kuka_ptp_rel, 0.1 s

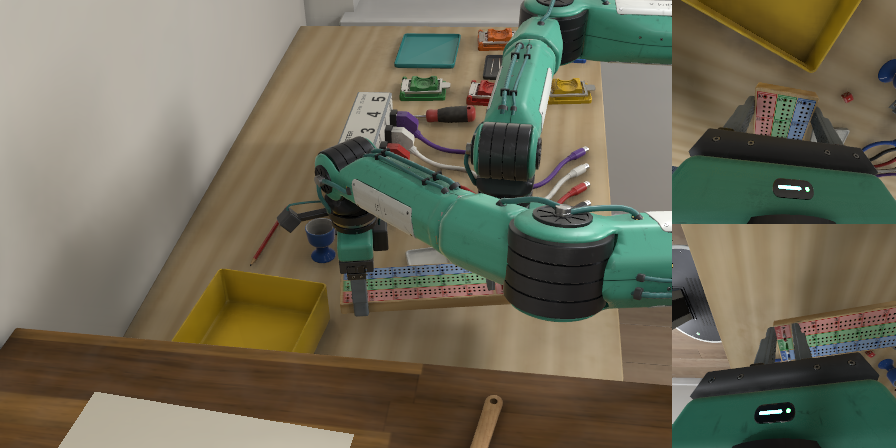R joints 93 1 -91 88 94 -89 -15, 516 131 115, -1 0 -100, 98 21 -1, 24. L joints 99 22 -107 69 103 -80 57, 720 138 83, -1 0 -100, 21 -98 0, 80. Torso joints 445. Base. Camera 466 1082 912, 23 -78 -59, -97 -23 -9

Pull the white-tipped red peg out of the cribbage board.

R: PTP_REL {A1 -0.16, A2 0.17, A3 -0.11, A4 0.20, A5 -0.16, A6 0.14, A7 0.03}
L: GRIP(69.6)
